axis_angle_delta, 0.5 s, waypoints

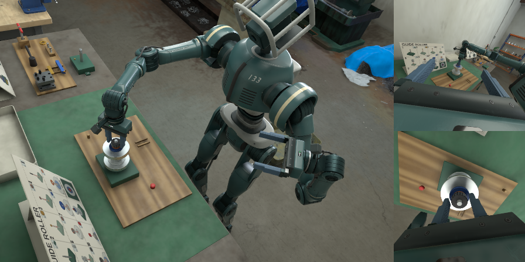R 585 -113 178, 0 0 -100, 52 -85 0, 46. L 328 307 423, 62 -78 -7, -78 -62 6, 110. Base. Camera 918 606 1095, -50 -48 -72, -79 59 15

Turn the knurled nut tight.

right position: 0.0 0.0 0.0; rotation: 0.00 0.00 1.00 62.2
